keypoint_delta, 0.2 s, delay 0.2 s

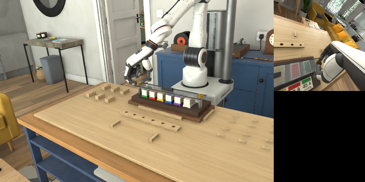R -20 418 1131, 0 100 0, -99 0 -17, 9, tips 24 44 155, 25 87 157, 9 62 105, -14 57 94, -30 55 84. Base. Camera 1358, -3 37 93, 100 7 0

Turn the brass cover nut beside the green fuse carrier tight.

R501500500491500493509500508t503523490i504480489m500500491r500500493l501502494
